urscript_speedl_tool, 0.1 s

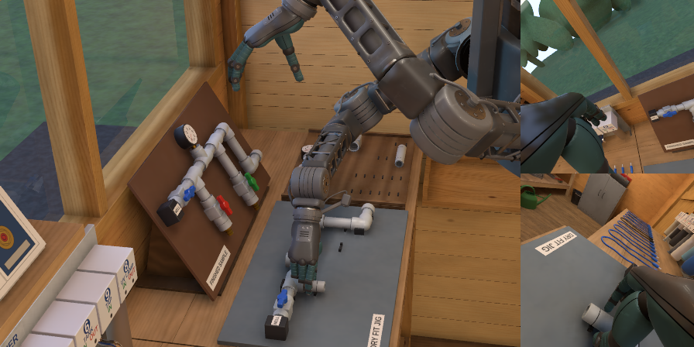R 58 1071 1467, 0 100 0, -23 0 -97, 20, tips 15 23 124, 15 71 125, 7 44 69, -10 40 62. L -15 554 1398, 0 100 0, 100 0 10, 96, tips 15 12 123, 21 -106 124, 4 -106 125, -13 -107 122. Base. Camera 1107, -2 47 88, 100 5 0

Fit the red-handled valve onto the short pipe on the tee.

speedl(in_tool([0.000, 0.000, -0.005, 0.00, 0.00, 0.00]), a=5) # right
rq_move(202) # right
set_thumb([0.000, 0.000, 0.000]) # right
set_index([0.000, 0.000, 0.000]) # right
set_middle([0.000, 0.000, 0.000]) # right
set_ring([0.000, 0.000, 0.000]) # right
speedl(in_tool([0.000, 0.000, 0.000, 0.00, 0.00, 0.00]), a=5) # left
rq_move(0) # left
set_thumb([0.000, 0.000, 0.000]) # left
set_index([0.000, 0.000, 0.000]) # left
set_middle([0.000, 0.000, 0.000]) # left
set_ring([0.000, 0.000, 0.000]) # left
set_base([0.000, 0.000, 0.00])
